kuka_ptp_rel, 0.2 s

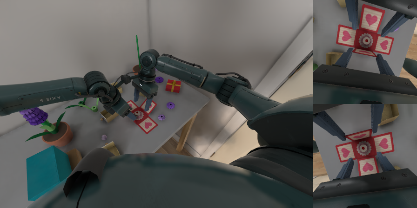R joints 56 31 -58 89 76 -92 -62, 477 -110 825, -10 28 -95, 94 35 0, 68. L joints 86 17 -103 95 -99 57 11, 449 -42 829, 11 -31 -95, -94 -35 0, 69. Torso joints 349. Base. Camera 100 -29 1272, 60 -25 -77, -38 -92 0

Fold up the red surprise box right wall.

R: PTP_REL {A1 0.01, A2 -0.02, A3 -0.21, A4 0.03, A5 -0.33, A6 0.03, A7 0.03}
R: GRIP(64.6)
L: PTP_REL {A1 0.13, A2 -0.16, A3 -0.20, A4 -0.12, A5 0.17, A6 0.58, A7 0.16}
L: GRIP(67.4)
